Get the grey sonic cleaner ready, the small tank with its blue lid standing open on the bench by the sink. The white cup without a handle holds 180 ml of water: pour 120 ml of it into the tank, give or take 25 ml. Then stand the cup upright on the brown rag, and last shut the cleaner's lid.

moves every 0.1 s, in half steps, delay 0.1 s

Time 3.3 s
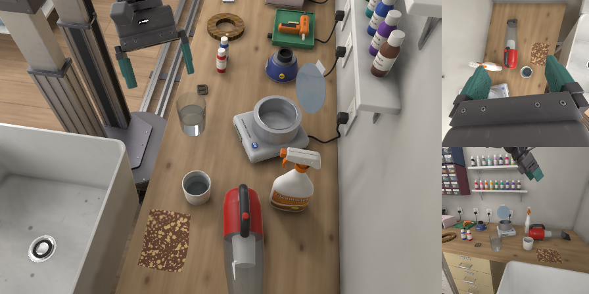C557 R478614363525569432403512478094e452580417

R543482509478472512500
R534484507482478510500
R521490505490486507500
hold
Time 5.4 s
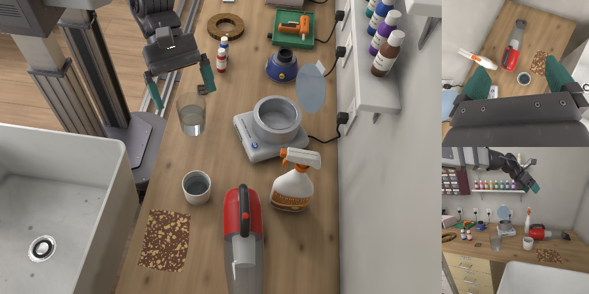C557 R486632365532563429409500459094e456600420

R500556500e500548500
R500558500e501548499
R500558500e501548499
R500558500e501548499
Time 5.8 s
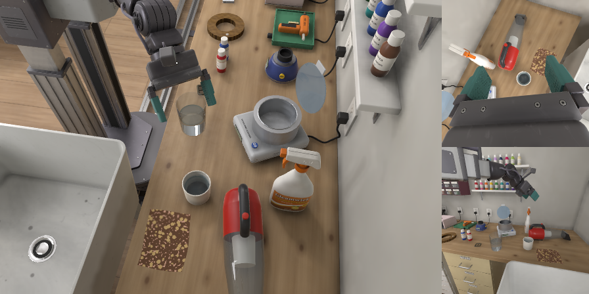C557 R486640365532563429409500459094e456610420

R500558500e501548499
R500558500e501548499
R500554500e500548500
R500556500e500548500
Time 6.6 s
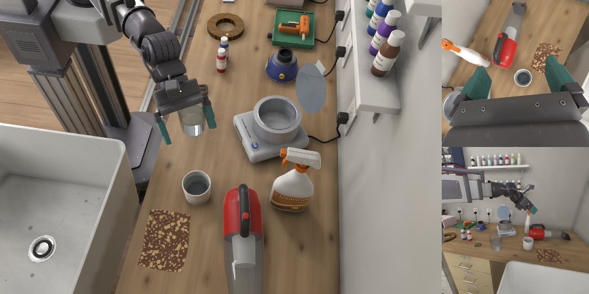C557 R486662365532563429409500459094e456630420

R500554500e500548500
R500556500e501548499
R500556500e501550499
R500560500e501550499
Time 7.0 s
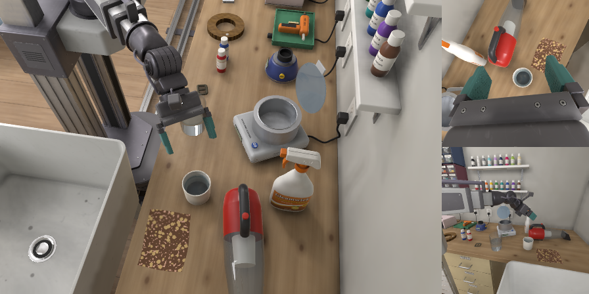C557 R486670365532563429409500459094e456640420

R500558500e501548499
R500556500e501548499
R500556500e500548500
R500556500e501548499
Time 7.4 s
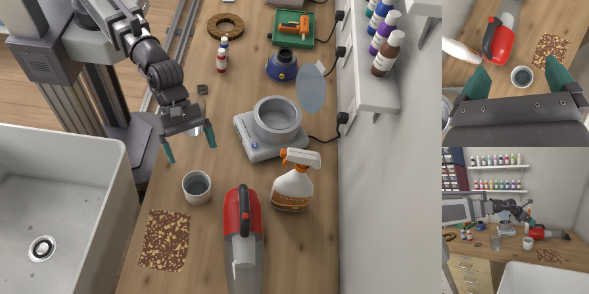C557 R486682365532563429409500459094e456650420

R500556500e501548499
R500558500e501548499
R500558500e501548499
R500556500e500548500
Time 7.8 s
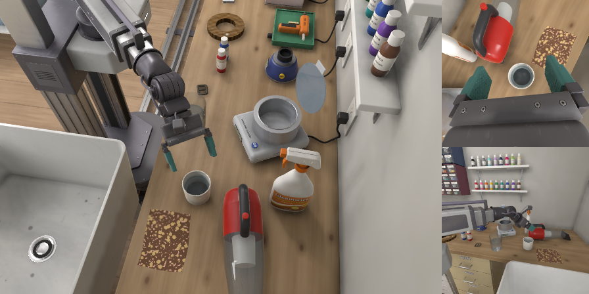C557 R486690365532563429409500459094e456660420

R500556500e500548500
R500554500e500550500
R500550500e499550501
R500544500e498548504
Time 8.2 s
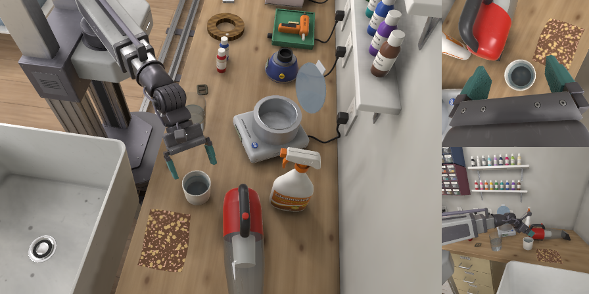C557 R486701365532563429409500459094e456670420

R500534500e500538503
R500524500e500526500
R500516500e500516500
hold
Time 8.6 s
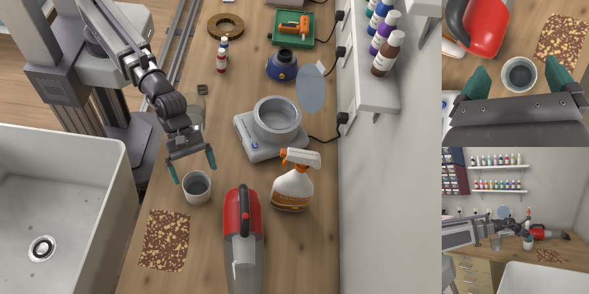C557 R486708365533561428409500459094e456677421

hold
hold
R500502500
R500512500e500512500
R500530500e500528500
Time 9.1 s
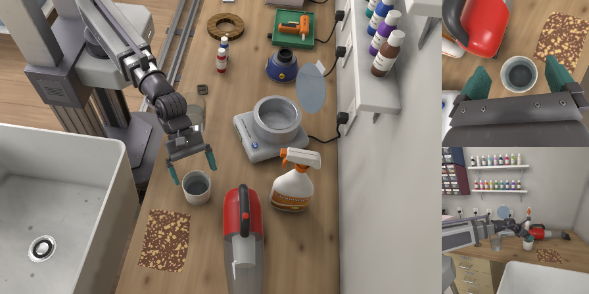C557 R486709365533562428409500459094e456679421

R500546500e501542499
R500558500e503550497
R500562500e502550496
R500560500e502550496
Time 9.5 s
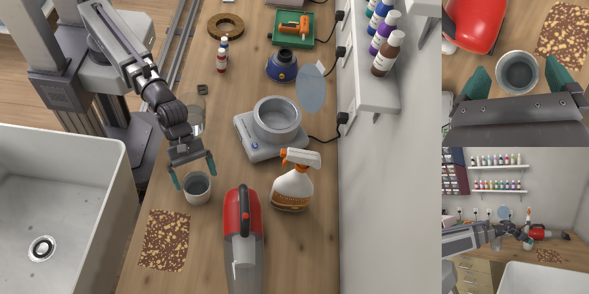C557 R486716365532562429409500459094e456686421

R500554500e500550500
R500542500e498548504
R500524500e498528504
hold
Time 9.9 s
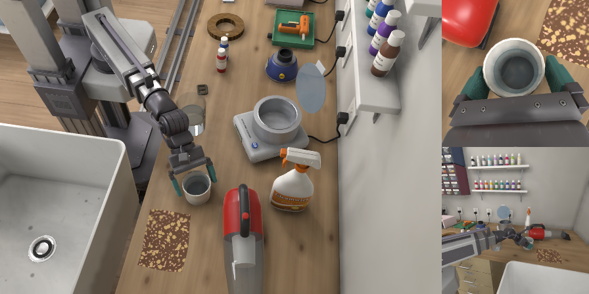C557 R486727365533562428409500459094e456696421

hold
R500500500500500500494
R500500500
hold
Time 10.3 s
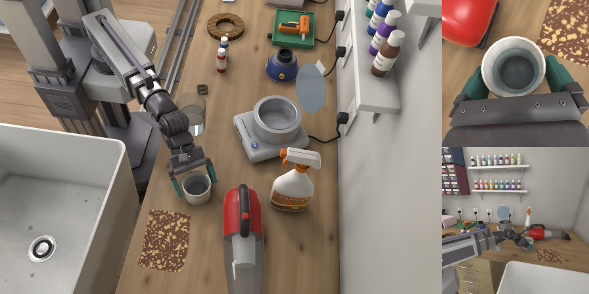C557 R486727365533562428409500459094e456697421

hold
R500500500500500500494
hold
R500500500500500500494
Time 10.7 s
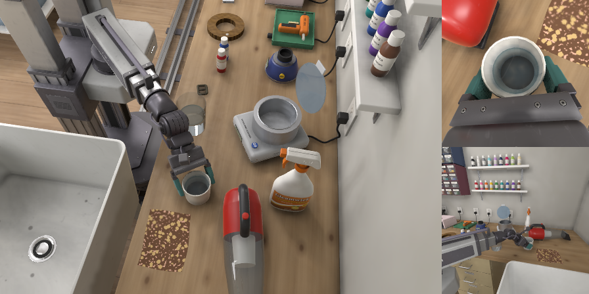C557 R486727365533562428409500459082e456697421

hold
R500500500500500500494
hold
hold
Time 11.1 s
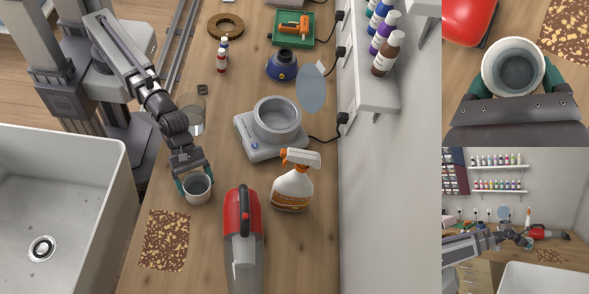C557 R486727365533562428409500459078e456697421

hold
R500498500
R500490500e500490500
R500476500e500476500
R500460500e500462500
R500448500e498454504
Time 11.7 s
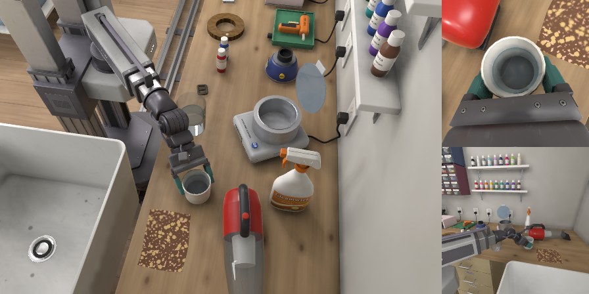C557 R486724365533562428409500459078e456695421

R500438500e497452506
R499438501e497450506
R499438501e498450504
R500440500e500452503
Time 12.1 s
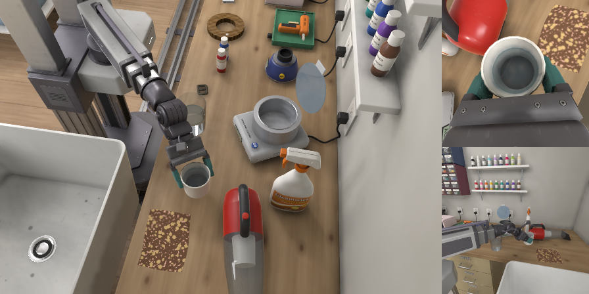C557 R486714365533560427409500459078e456685421

R500442500e501452501
R500442500e500452503
R500444500e500452500
R500442500e500452503
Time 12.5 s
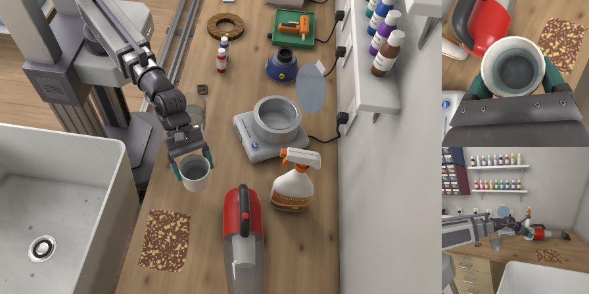C557 R486703365533560427409500459078e456675421

R500444500e500452503
R499442501e500452503
R499444501e500452503
R500450500e500452500
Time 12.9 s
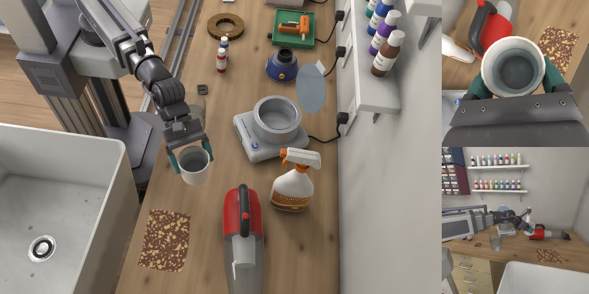C557 R486694365533560427409500459078e456665421

R500462500e503456497
R500478500e503474497
hold
hold
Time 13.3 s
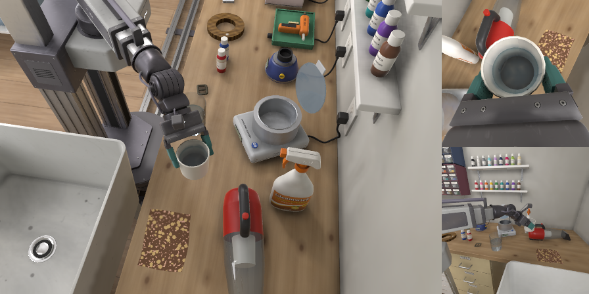C557 R486687365533562428409500459078e456657421

R503500503
R511498512500498500500
R523498522500496500500
R538498536500492500500
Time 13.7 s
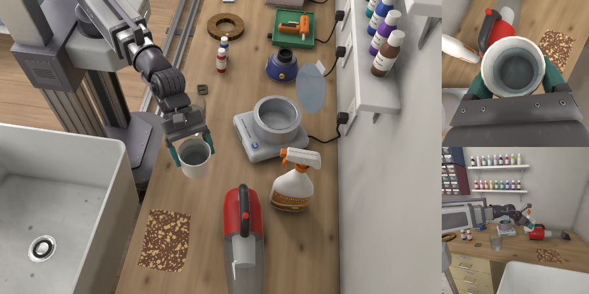C557 R487687366533562429409500458078e457657421

R550500549499488499500
R566500564499484499500
R578500575500482500500
R585500579500480500500
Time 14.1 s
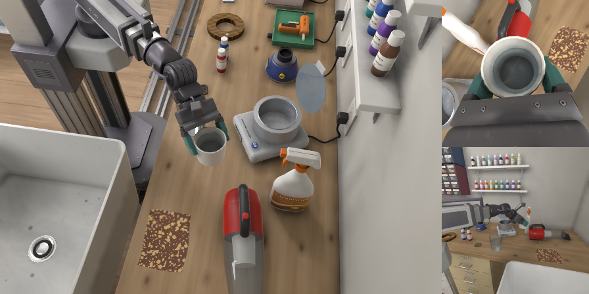C557 R496687375538561431412500452078e462657428

R587498581500480500500
R588498582500480500500
R588498582501480499500
R587500581501480499500
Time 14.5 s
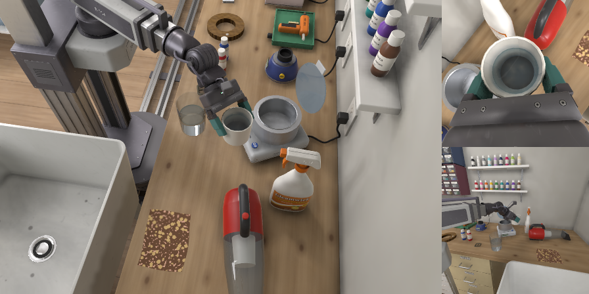C557 R515687392547561436420499440078e472657438

R587500581501480499500
R587500581500480500500
R584500581499480499500
R576500572499482499500
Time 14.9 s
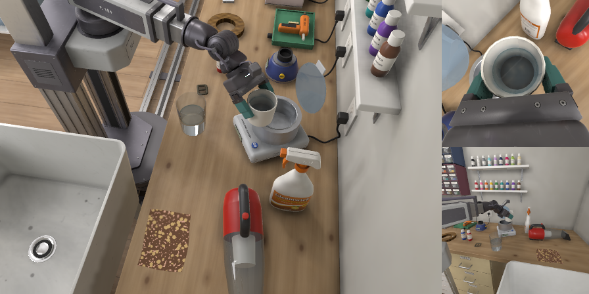C557 R532687408555562443428500430078e482657447

R562500560500484500500
R549500545500488500500
R535498533501492499500
R519498518501496499500
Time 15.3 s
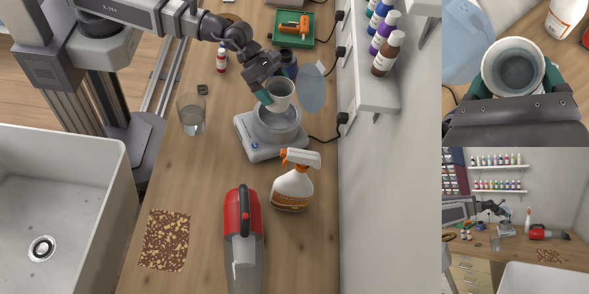C557 R543687418560561448435500424078e491657454

hold
hold
hold
R500506503507500502500
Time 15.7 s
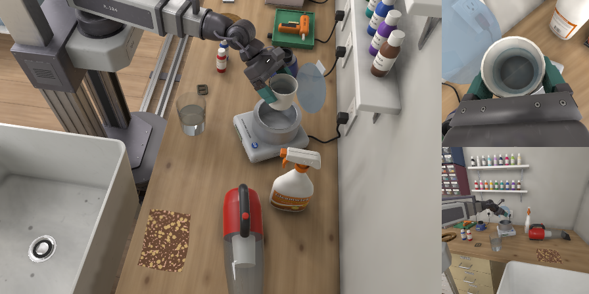C557 R545687421561561450436500423078e493657455

R500514506515500502500
R500524508530500503500
R498528510538500503500
R498528510541500503500
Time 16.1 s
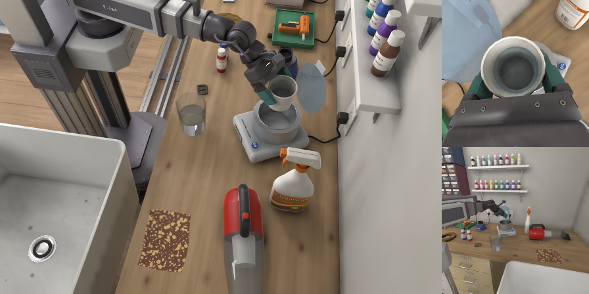C557 R545690422560567456436508424078e493657453

R498526510541500503500
R498524510541500503500
R498520507541500503500
R500514506537500505500
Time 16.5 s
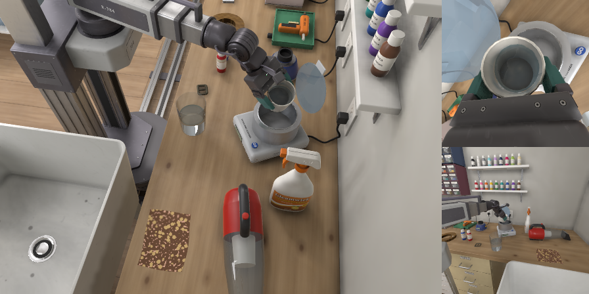C557 R545695424558578477435527429078e494657447

R498508504532500503500
R500506503527500503500
R499504499524500503500
R499502499521500502500
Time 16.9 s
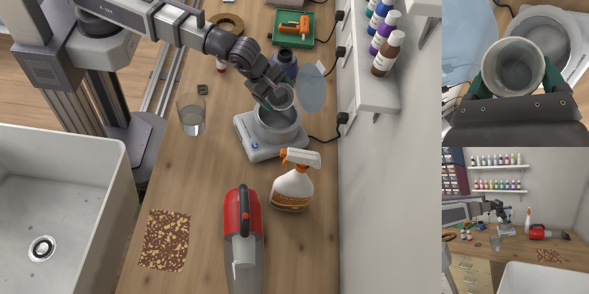C557 R545697425556583497434542437078e496657440

R499502499520500501500
R499500499520500501500
R501498499521500502500
R501496499521500502500
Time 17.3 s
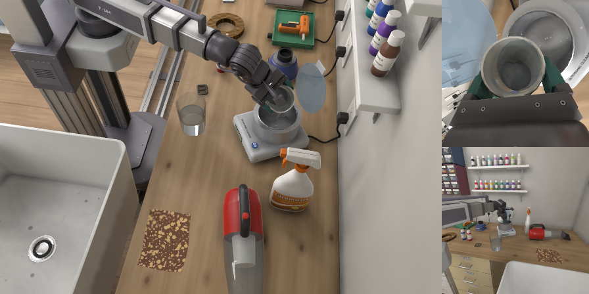C557 R545698424555583508434550444078e497657434

R500496497520500501500
R499496496520500501500
R500496497520500501500
R500494497520500501500
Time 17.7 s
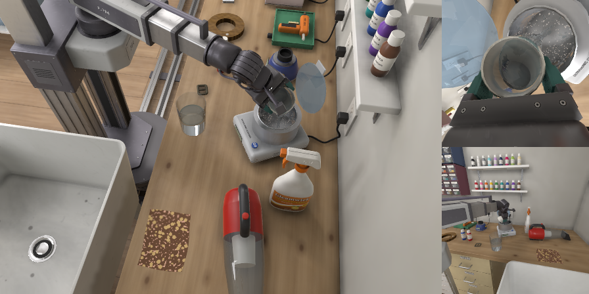C557 R545697424554582520433556451078e498657429

R500492497520500501500
R499492496520500501500
R500492497518498502500
R499492496518498502500
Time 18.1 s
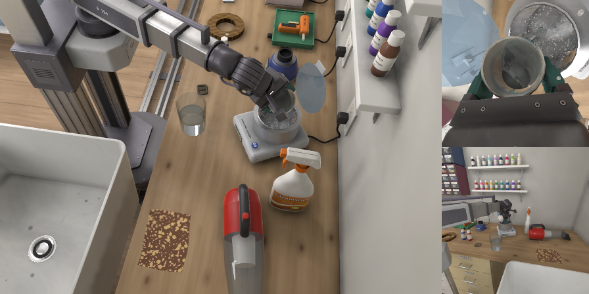C557 R545696423553579531433562459078e499657424

R499490496518500502500
R500492497515500502500
R501494499511500501500
R501496499
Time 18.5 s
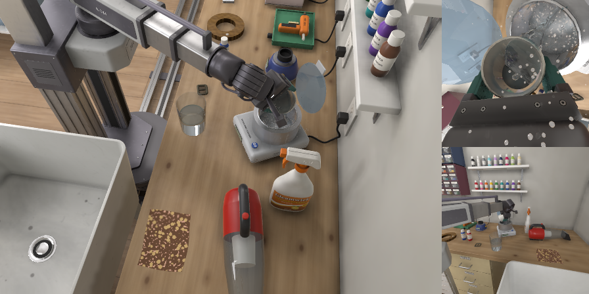C557 R545694423552576539432565465077e500657419

hold
hold
hold
hold
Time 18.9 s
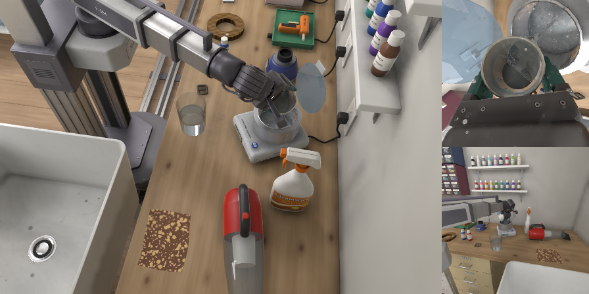C557 R545694422552575541432565467077e500657418

hold
R499506501492500500500
R498510504482500498500
R498514507470500497500
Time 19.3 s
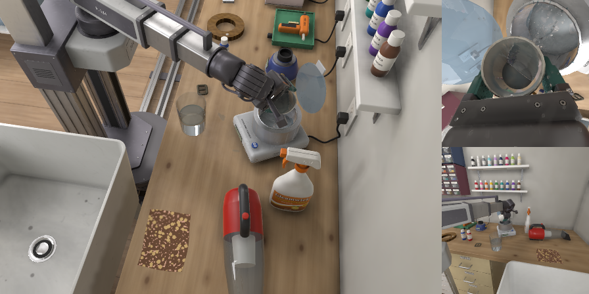C557 R545694422552576538432564464077e500657419

R500514508465500497500
R498514507462500497500
R500510506462500497500
R498506504463500495500
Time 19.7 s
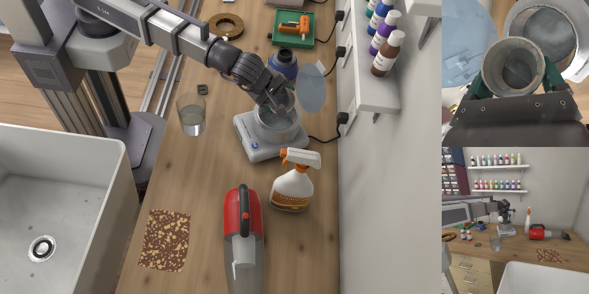C557 R545697424554582519434556450077e498657428

R500502503463500495500
R499500501462500497500
R500496503462500497500
R500492500463500495500
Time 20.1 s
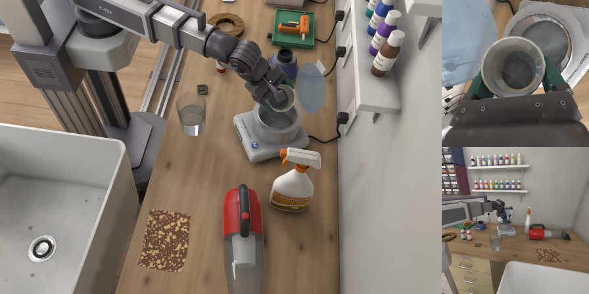C557 R545698424556583498435542437077e496657437

R500488497463500495500
R500486494462500497500
R500482494462500497500
R500478492461500495500
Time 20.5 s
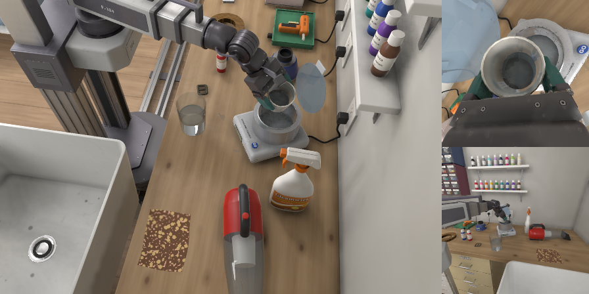C557 R545695424558578477436526428077e495657445

R500474492463500495500
R500472492463500495500
R502470490463500495500
R500474492470500497500
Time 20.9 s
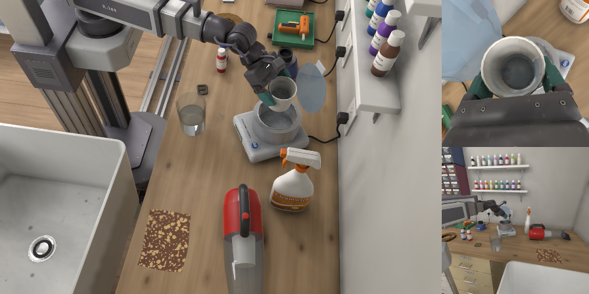C557 R545691422560570460436511424077e493657452

R500482494479500498500
R500490497
hold
hold
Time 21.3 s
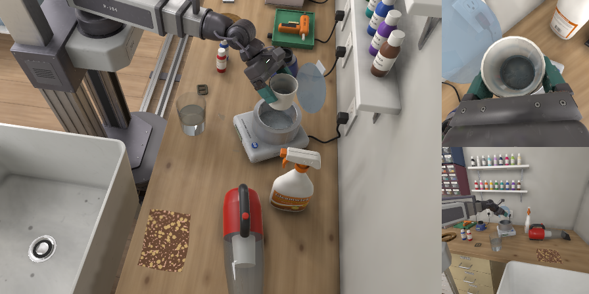C557 R545687421561562450436500423077e493657455

hold
hold
hold
hold
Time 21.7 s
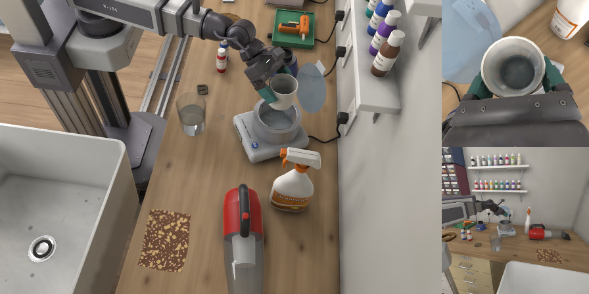C557 R545687421561562450436501423077e493657455

hold
hold
hold
hold
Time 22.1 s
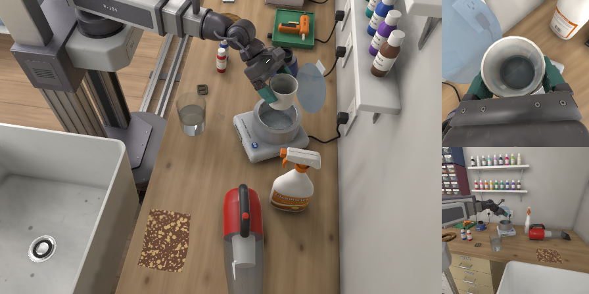C557 R545687421561562450436501423077e493657455

hold
hold
hold
hold
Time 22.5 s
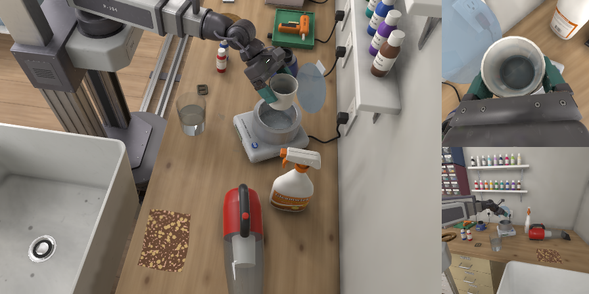C557 R545687421561562450436501423077e493657455

hold
hold
hold
hold
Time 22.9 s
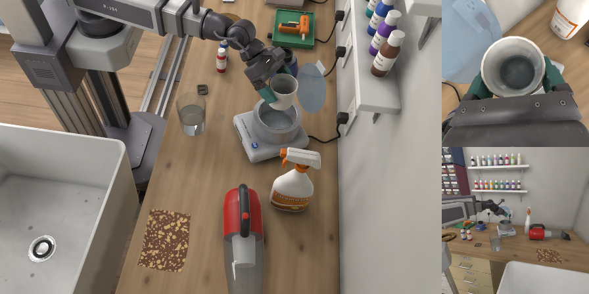C557 R545687421561562450436501423077e493657455

hold
hold
hold
hold
